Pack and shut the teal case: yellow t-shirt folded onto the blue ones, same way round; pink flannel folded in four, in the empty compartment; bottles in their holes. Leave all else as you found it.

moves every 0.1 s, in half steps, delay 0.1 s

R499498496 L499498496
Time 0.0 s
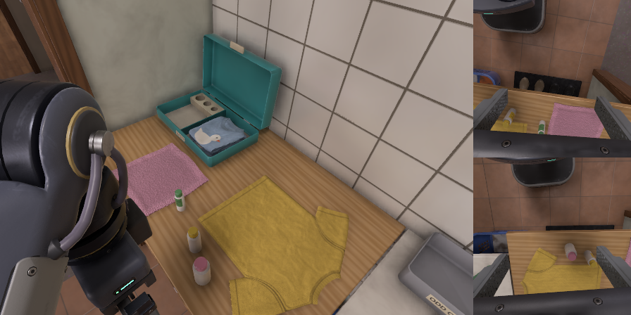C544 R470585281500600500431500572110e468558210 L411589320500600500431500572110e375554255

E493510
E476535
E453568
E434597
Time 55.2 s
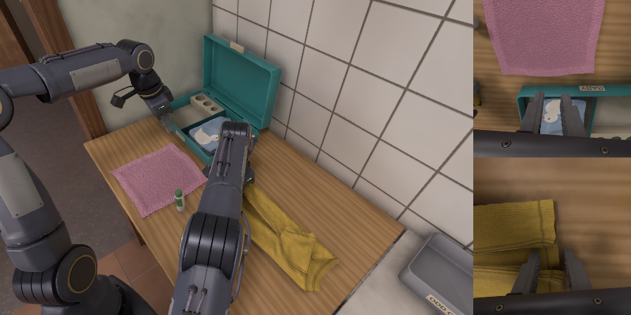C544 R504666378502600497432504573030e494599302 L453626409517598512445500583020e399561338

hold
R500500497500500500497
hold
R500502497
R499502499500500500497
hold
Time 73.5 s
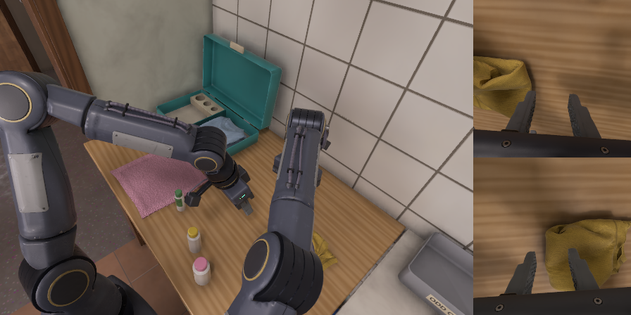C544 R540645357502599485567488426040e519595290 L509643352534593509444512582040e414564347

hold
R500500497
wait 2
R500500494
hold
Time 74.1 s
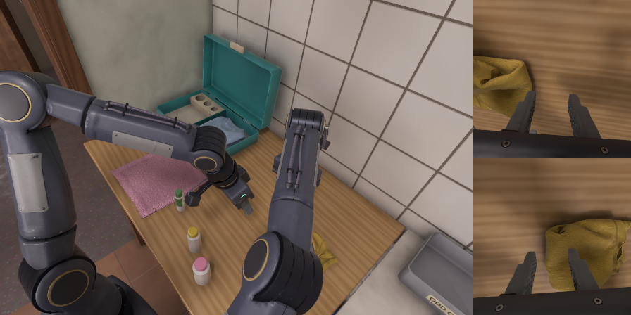C544 R540645357502599485566488426040e519595290 L509643352535593509445512582040e414564347

hold
hold
R500502497 L511502488
R501504496500498500500 L522506477500498500500
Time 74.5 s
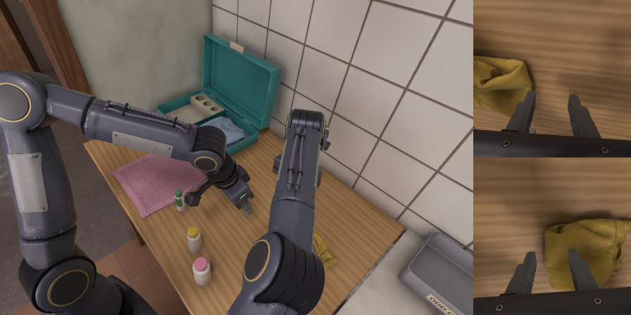C544 R540646357502599485566488426040e519595290 L510643351535593509444512582040e415564347

R503506494499496501500 L530510471500496500500
R501508493499496501500 L532512469501496499500
R501512493499496501500 L534514466501496499500
R501514493500496500500 L534516466500496500500e546512513
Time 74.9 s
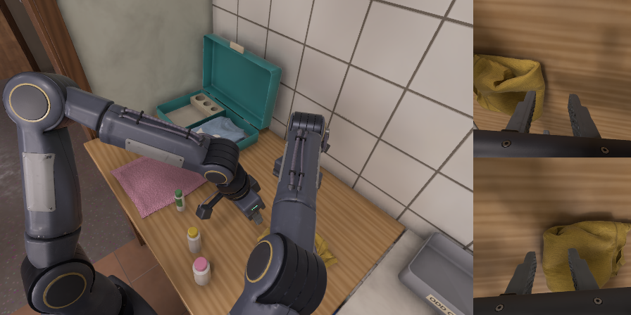C544 R541648356501599484569488428040e520595289 L517646345535593511442512581040e424566349

R501516493499494501500 L529520472500494500500e541514511
R503516494 L521520478500494500500
R501520496500496500500 L512522484
R500522494500498500500 L507524490
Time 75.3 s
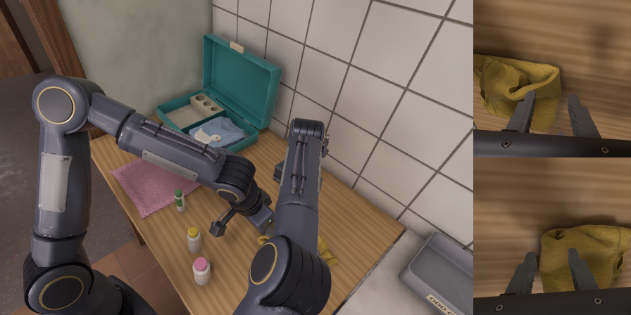C544 R542652355501599484571488431040e521595288 L522651340534593512439512578040e431568350

R498524496 L503526494
R500526497 L501528496
R498528496 L501530496
R500526497 L501528496
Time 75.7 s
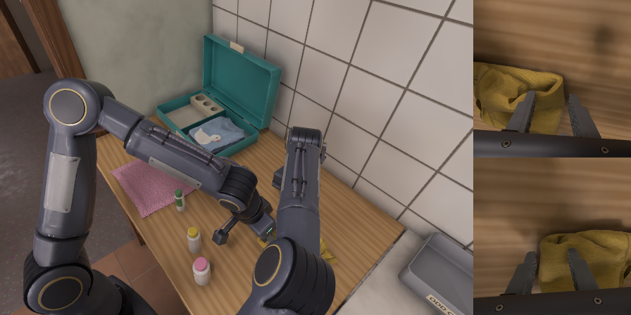C544 R541658355501599483571488431040e523596288 L523657339534593512439512578040e435569351

R500524497 L500526497
R500524497 L500524497
R498522496 L500522497
R499516499 L500518497
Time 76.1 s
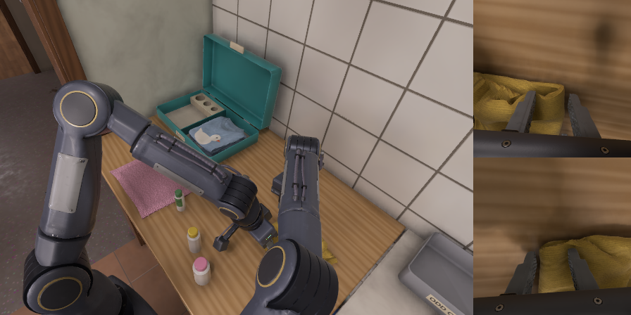C544 R542664355501599483571488431040e524597288 L523663339534593512439512578040e437571352

R499508499
L499502499
hold
hold
hold
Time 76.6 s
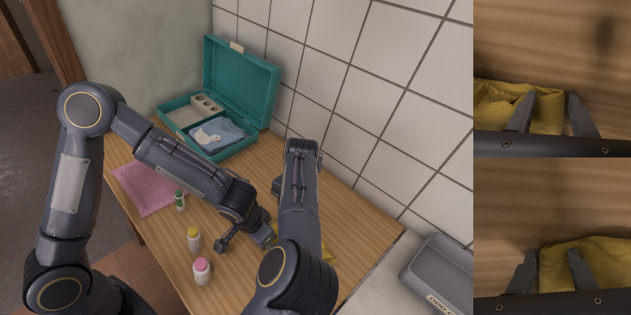C544 R542664355501599483571487431040e524597288 L523664339534593511439512578041e438571352

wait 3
R500504497501500501497 L499502499500500500497
L499506499
R499504499501500501496
L499504499500500500496
R499504499500500500497
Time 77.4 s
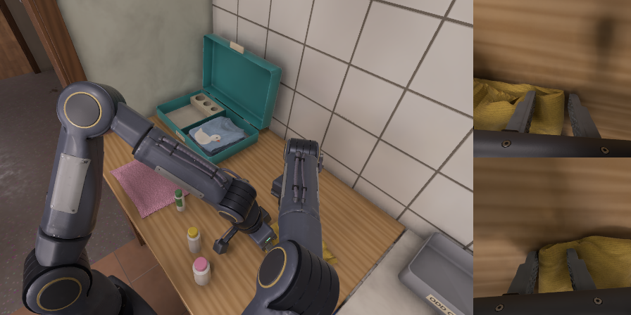C544 R542665354501599484571488431036e524597288 L523664339534593512439512578037e438571352

L500504497500500500497
R497504500501500501497
L500504500500500500497
R497504500501498501497
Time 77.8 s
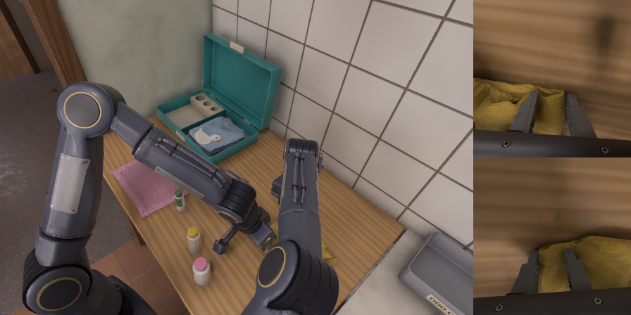C544 R542664354501599484571487431031e524597288 L523664339534593512439513578031e438571352

L500504500500500500497
R497504500500500500497
L499504499501500501497
R499506499501500501497
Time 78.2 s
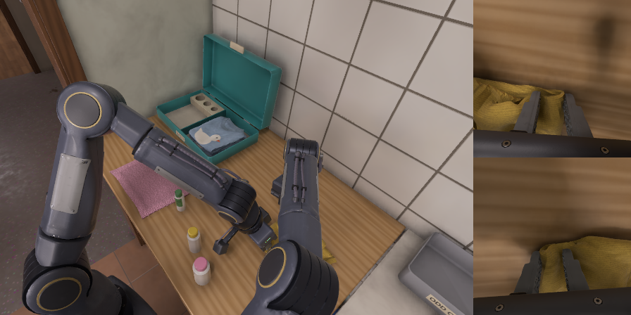C544 R542664354502599483571487431026e524597288 L523664339535593512439513578026e438571351

L499502499500500500497
R496504499501500501497
L497504500499500501497
R497506500501500501497
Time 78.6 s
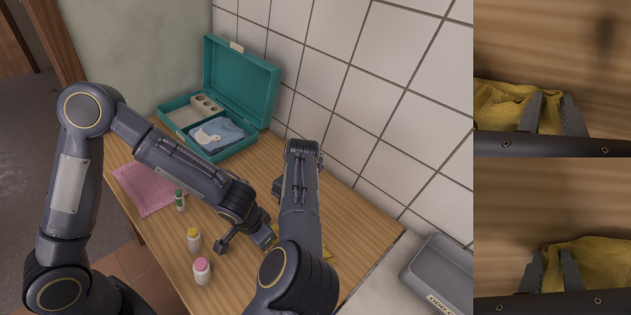C544 R542664354501599484571488431021e524597288 L523664339535593512439513578021e438571352

L499502499501500501497
R499506499500500500497
L500504500500500500497
R497506500501498501497
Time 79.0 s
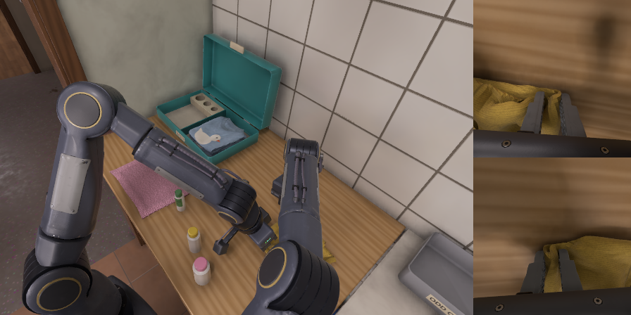C544 R542664354502599484571487431017e524597288 L523664339534593512439512578017e438571352

L499502499501500501497
R499506499500500500497
L499504499499500501497
hold
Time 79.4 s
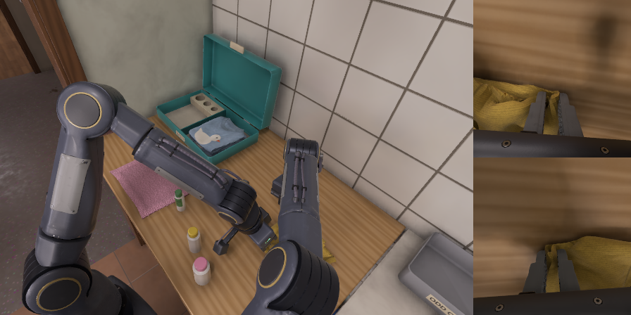C544 R542664355502599484571487431013e524597288 L523664339534593512439512578013e438571351

hold
hold
hold
R497506497501500501496 L499504499500500500495
hold
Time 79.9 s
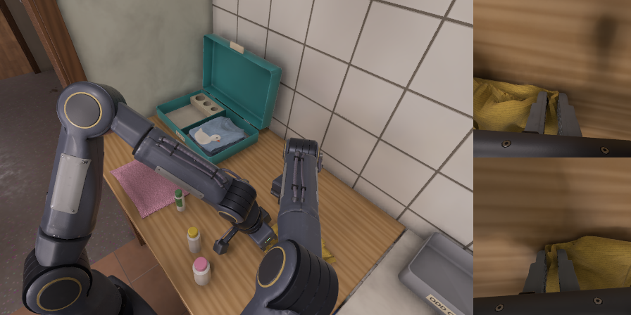C544 R542664355502599484571488431013e524597288 L523664339535593512439513578008e438571352

L500504500501500501497
hold
R499506499499500501497
hold
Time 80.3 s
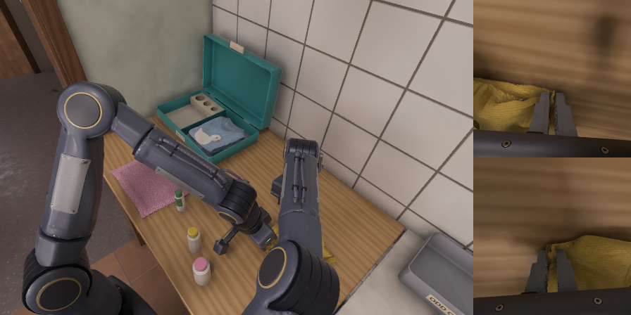C544 R542664355501599484571488431008e524597288 L523664339534593512439512578006e438571351

R500506497500500500497
hold
hold
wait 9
R500500497e501496501 L499498499e503500506
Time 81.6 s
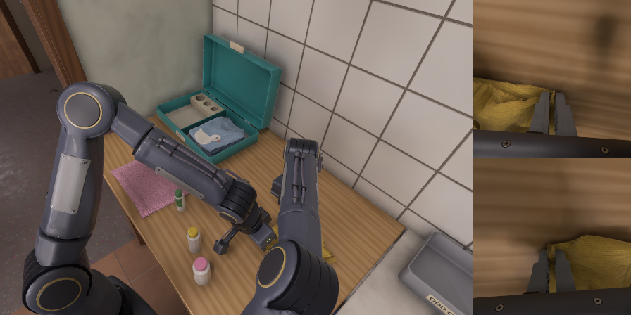C544 R542664355501599484571488431007e524597288 L523664339534593512439512578006e438571351

R500488497e501484501 L499486499e503486506
R499472499e501468501 L499470499e503470503
R497454497e500458500 L499452499e499458501
R497444497e500456500 L499446499e497456500
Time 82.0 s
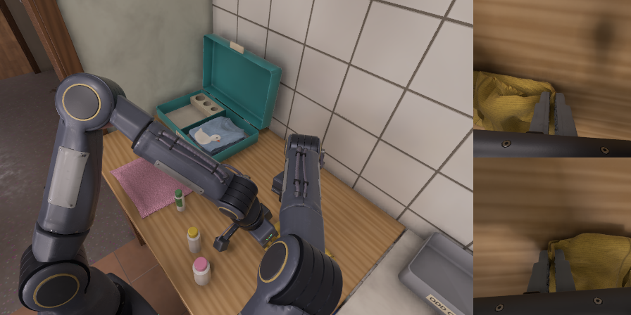C544 R542658355501599484571488431007e524591288 L523658339534593512439512578006e438565352

R499448499e499460501 L500450497e499458501
R500458500e500462503 L500456497e501460501
R500462497e500462503 L499460499e503460503
R500458497e501460501 L499458499e501458501
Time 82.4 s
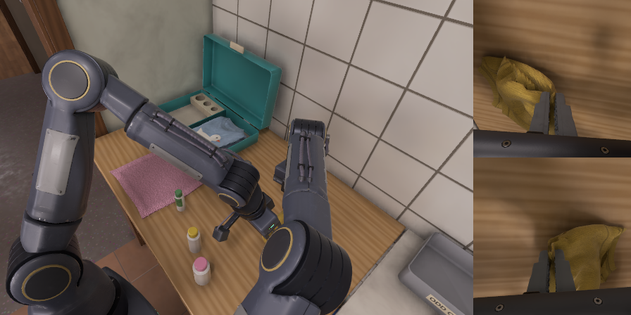C544 R542647354501599484571488431007e524581288 L523647339534593512439512578006e438556352

R499456499e501462501 L500458497e503460500
R499462499e500464503 L500462497e504462501
R500472497e503466503 L499472499e507466504
Re503482503 L499488499e507482504
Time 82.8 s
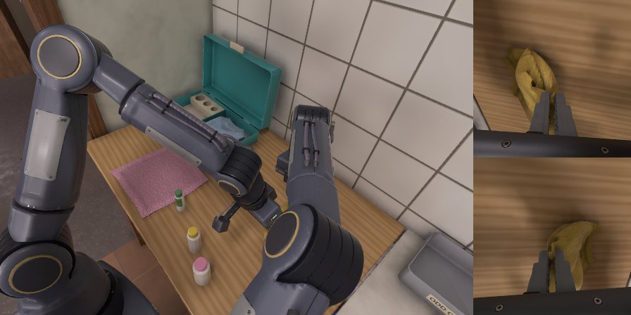C544 R542640355501599484571488431007e524573288 L523640339534593512439512578006e438547352

R499496499
hold
hold
hold
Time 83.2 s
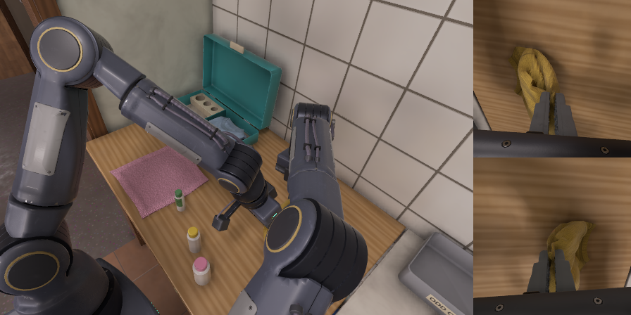C544 R542640355501599484571488431007e524572288 L523640339534593512439512578006e439546352

R500498497
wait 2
R500492497501502501500 L498492496
R500484494501504501500 L500484494501502501500
R501480493503506500500 L501480493
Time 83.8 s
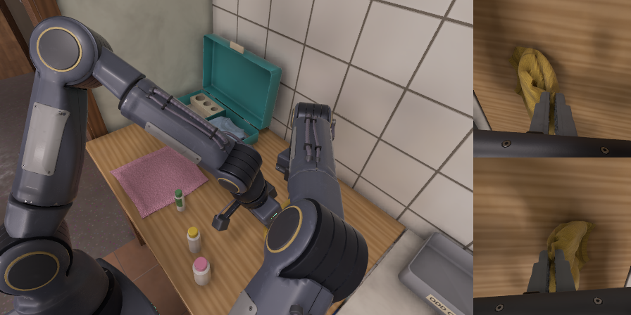C544 R542639355500599484571488430007e524571287 L523639339534593512439512579006e438546352

R503480494503506500500 L501478493500502503500
R503476494503508503500 L500476494502502504500
R501474493503508503500 L498476496503502503500
R501474493504508501500 L500476494503502503500
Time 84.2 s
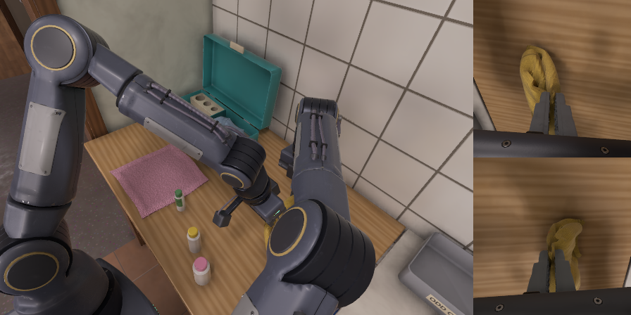C544 R542635354499599486567491426007e525569285 L524635338532594513440510580006e437545351

R501474493504508501500 L500474494502504504500
R503474491504510501500 L498474496502504504500
R503472491503510503500 L497472497503504503500
R503470491503510503500 L498472496503504503500
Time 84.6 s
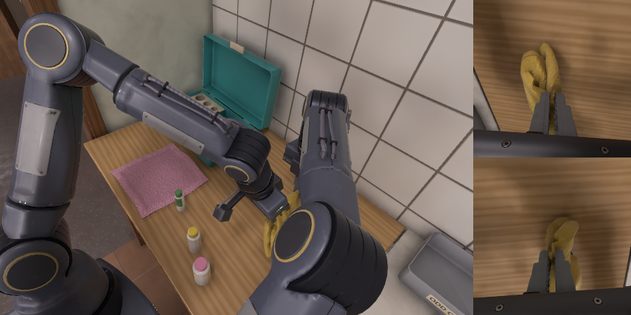C544 R543629352497599489562493422007e526566282 L524629338530594513442507581006e436544350

R501472490504512501500 L497472497503504506500
R501472490506516503500 L499470499503508506500
R501472490506518503500 L497472500504514504500
R501470490504522504500 L494472503504520504500
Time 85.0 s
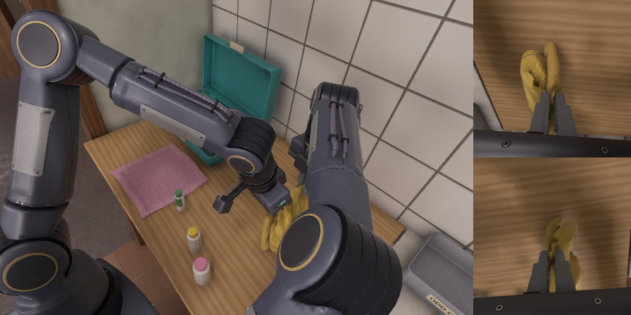C544 R544623350494600493552498415007e526562278 L523622337527595514448503585006e435543349

R500470489504526504500 L492470506503526506500
R500472486504528504500 L489470509503528506500
R498470484504530504500 L488472510504528504500
R497472486504530504500 L488474510504530504500
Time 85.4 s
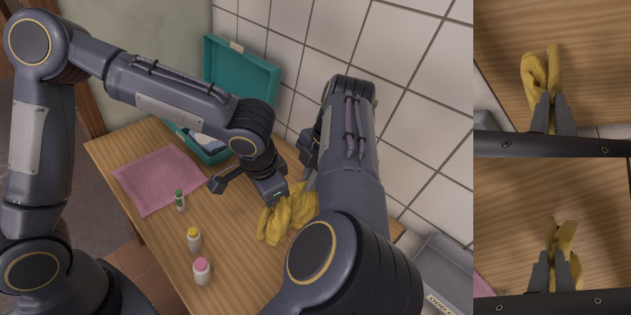C544 R544617348490599498536502407007e527558274 L522617339526596511463499593006e431543350

R497476486504528504500 L489476512506530505500
R498478484504530504500 L489478512506530505500e490508513
R495480485504532504500 L490480510504532504500
R495484485506534503500 L492484512504532504500
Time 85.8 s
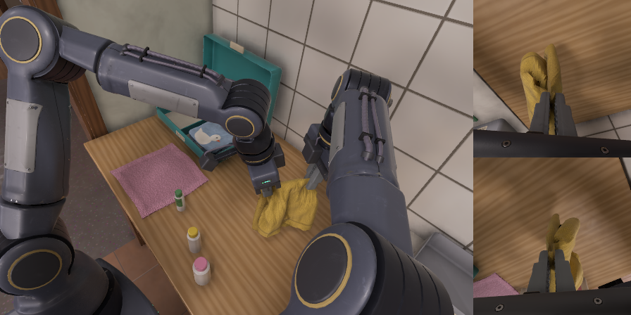C544 R543612345487599504515505401006e527554268 L520612342525596509486495599006e429544352

R497484483507534501500 L493484513507534504500
R495484482507534501500 L496486513509534503500
R494486483506534503500 L496488513506534503500
R492488485506534503500 L496488513506534503500
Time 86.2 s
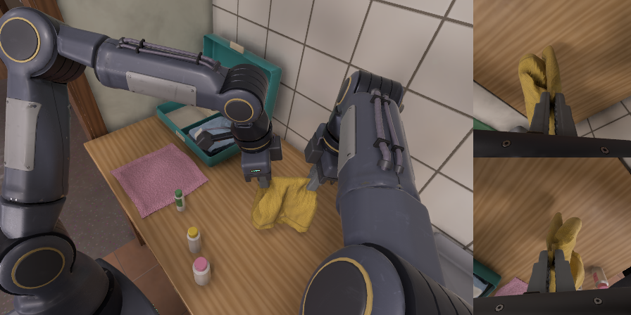C544 R542609342488599512489510401006e526548260 L519609345525597507511490599006e427545354

R492490485504532501500 L498490514506532503500
R491492486504530501500 L499492510506530503500
R491492489506530500500 L499496510506530500500
R491494489504528498500 L500496511506528500500
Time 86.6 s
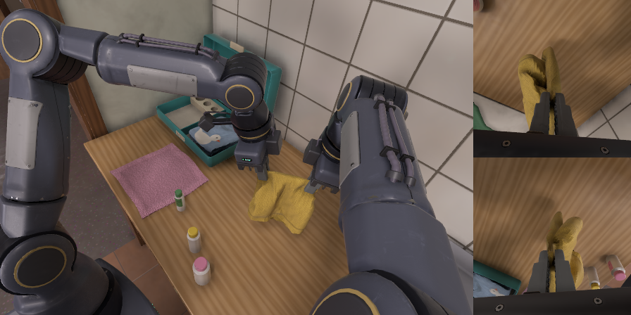C544 R541608339490598518465514407006e523544253 L518607348524597505535486593006e426546356

R490494490504526498500 L500494508504526498500
R491496492504524498500 L503496508504524498500
R491496492504524498500 L503496508504524498500
R494496492503524500500 L502496507503522500500
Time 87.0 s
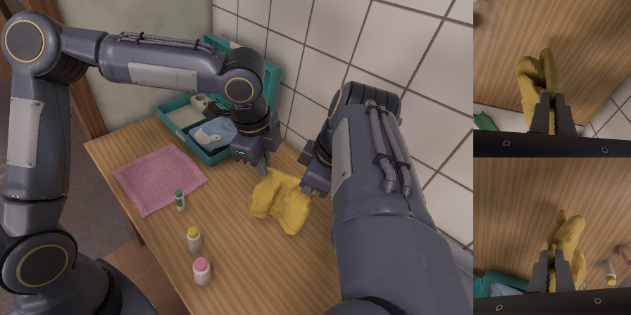C544 R539607338495597523448517416006e520541249 L519607350526596503552483584006e426547358

R493496490503522500500 L502496507503522500500
R493496493501520499500 L503498506504520498500e505514515
R493496493501520499500 L503498506504520498500
R494498495503518500500 L502498507503518500500
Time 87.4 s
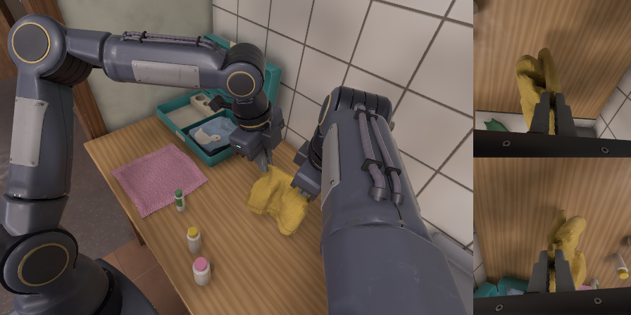C544 R538606337500597525435519427006e517538247 L520606352527596501565481574006e426550360

R494498495503516500500 L503498503503516500500
R494498495503514497500 L503498503503514500500
R494498495501512499500 L502498504503512500500
hold
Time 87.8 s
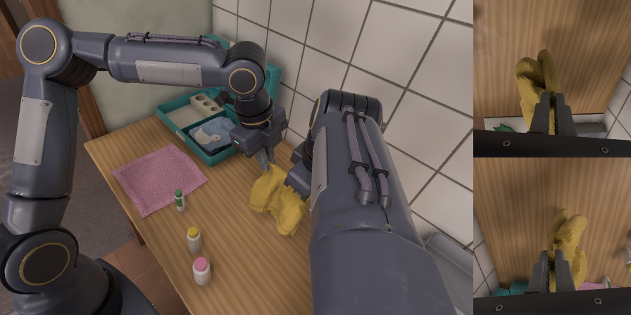C544 R537606336504596526426520436006e515537245 L521606354527596500574479564006e427551362

hold
hold
hold
hold
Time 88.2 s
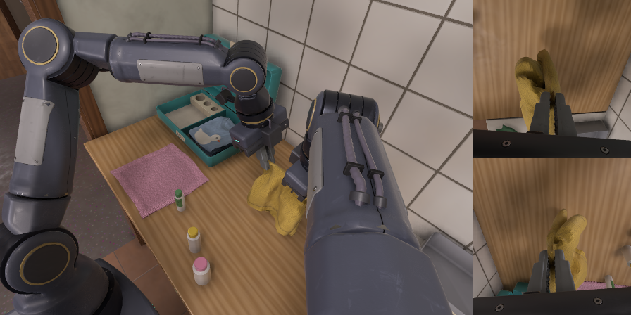C544 R537606336504596526426520436006e515537245 L521606354527596500574479564006e427551362

R497498497
hold
R499498499501502499500
hold
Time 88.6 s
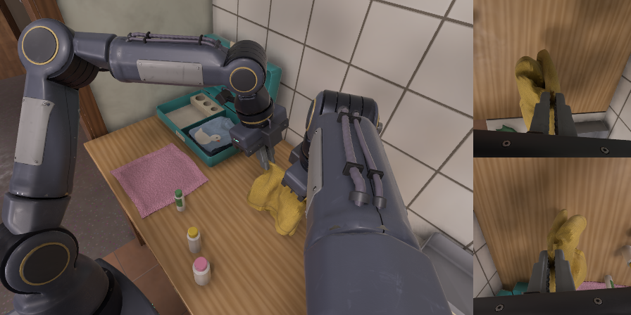C544 R537606336504596526426520436006e515537245 L521606354527596500574479564006e427551362

hold
hold
hold
hold
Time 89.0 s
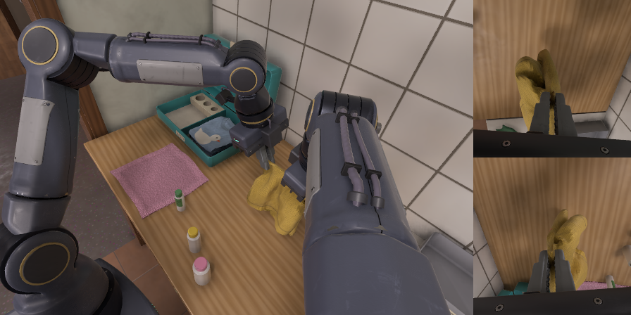C544 R537606336504596527426521437006e515537245 L521606354527596500574479564006e427551362

hold
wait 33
B501506502
B502518505
R496498502 B503532508
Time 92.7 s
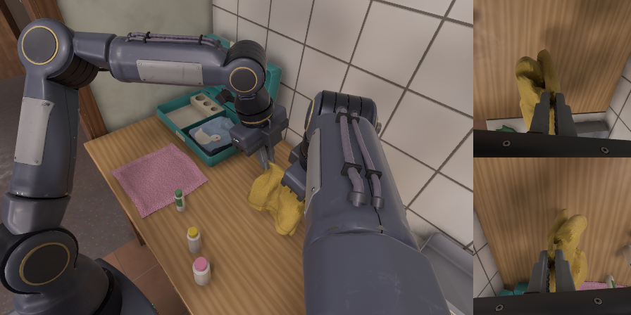C544 R536606337504596527426521436006e513537248 L520606355527596500574479564006e425551364

B505544511
B506553514
B506558516
B506559516
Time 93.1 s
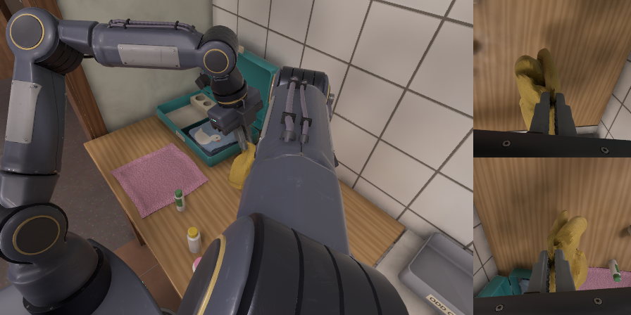C544 R521606358503596527428521433006e500537270 L504606376527596501571479567006e407551382

B506558516
B506553515
B505547513
B504536509
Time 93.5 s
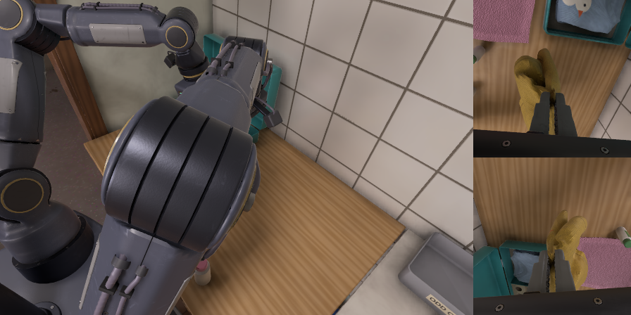C544 R499606385502596527432521430006e486537292 L482606402527596502568479570006e388551400

B503525506
L503498495
hold
hold
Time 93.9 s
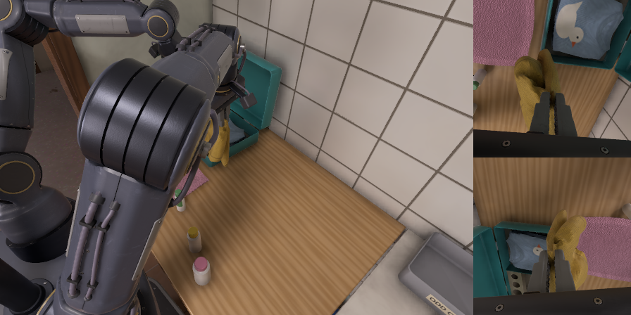C544 R495606391502596527433521429006e482537297 L477606407527596502567479571006e384551405

hold
hold
hold
hold
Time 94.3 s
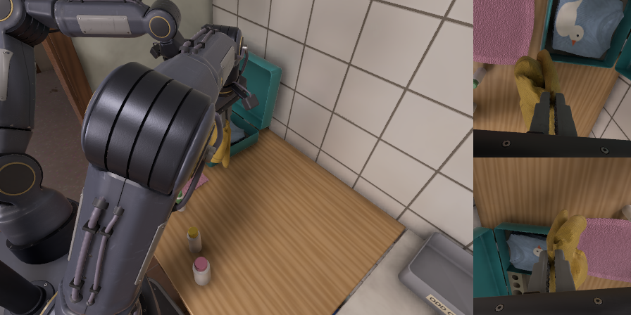C544 R495606390502596527432521429006e483537298 L478606407527596503567479571006e384551405

hold
hold
hold
hold
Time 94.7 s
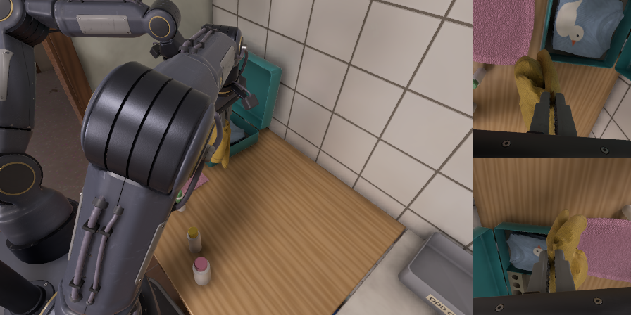C544 R495606390502596527432521429006e482537298 L478606407527596503567479571006e384551405

hold
hold
hold
hold
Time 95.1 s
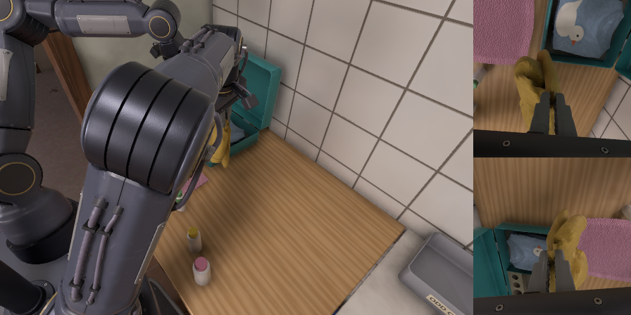C544 R495606390502596527432521429006e483537298 L478606407527596503567479571006e384551405

hold
hold
hold
hold
hold
